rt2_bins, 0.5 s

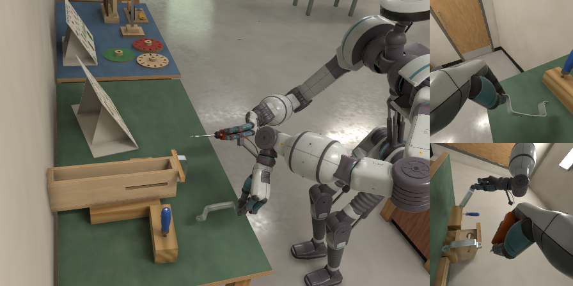R 703 10 998, 98 16 -14, -7 85 52, 36, tips 26 30 154, 32 87 155, 4 86 154. L 729 351 936, 36 0 -93, -1 -100 0, 0, tips 21 -50 153, 25 -65 154, 9 -56 79. Base. Camera 1146 1197 1888, -26 -76 -60, -97 23 13

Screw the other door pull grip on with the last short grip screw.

0 128 128 128 128 128 128 211 128 128 128 128 128 128 128 128 128 137 132 147 128 139 91 254 128 128 128 128 128 128 128 128 128 128 128 128
